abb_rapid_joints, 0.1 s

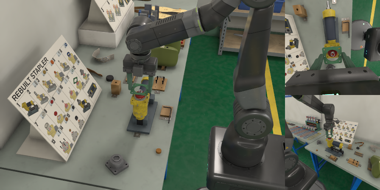R joints -1 17 98 0 65 92, 446 -57 992, 0 0 -100, -100 1 0, 61. Torso joints 403. Base. Camera 261 821 1673, 15 -77 -62, -98 -20 1
MoveAbsJ [-1.0,16.8,97.5,0.2,65.4,91.6], vmax, fine, tool0;
g_MoveTo 61.4;
Set_torso [403.2];
Set_base [0.0,0.0,0.0];

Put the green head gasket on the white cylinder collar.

MoveAbsJ [-1.0,18.2,99.3,0.2,62.1,91.6], vmax, fine, tool0;
g_MoveTo 59.3;
